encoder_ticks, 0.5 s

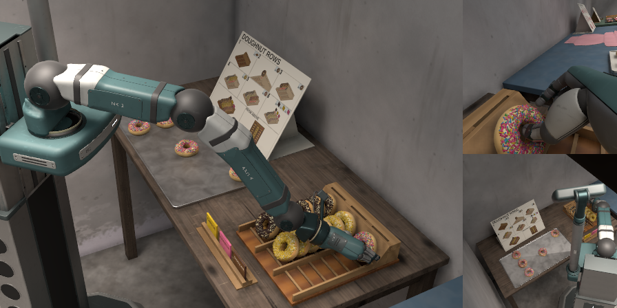R joints -5 87 57 -27 59, 838 111 838, 52 57 -63, 78 -62 9, 21, tips 15 21 124, 15 72 126, 7 43 72. Torso joints 753. Base. Camera 836 -1047 1903, -25 78 -57, 95 31 1
1986,3042,2695,1736,2724,21,15,21,124,15,72,126,7,43,72,753,0,0,2048

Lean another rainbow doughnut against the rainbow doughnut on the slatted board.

1971,2837,3011,1642,2683,21,15,22,124,15,72,126,7,43,75,753,0,0,2048
